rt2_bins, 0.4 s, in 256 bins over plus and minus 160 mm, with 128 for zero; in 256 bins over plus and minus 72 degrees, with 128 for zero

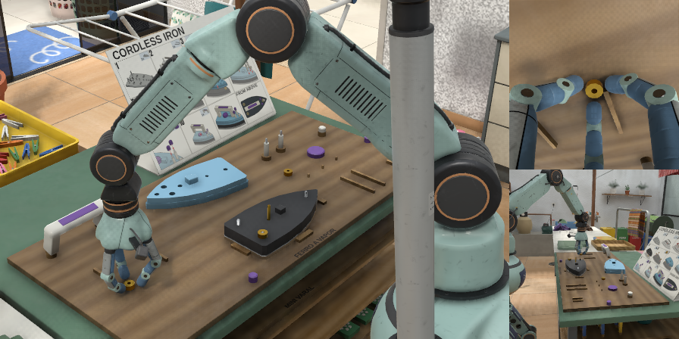R 430 304 36, 0 0 -100, 77 64 0, 27, tips 0 -22 147, 19 11 146, -19 11 146. Base. Camera -476 990 912, 57 -65 -50, -75 -66 0

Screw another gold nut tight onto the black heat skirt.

0 128 128 124 128 128 128 222 128 133 128 125 126 128 131 126 128 128 128 128
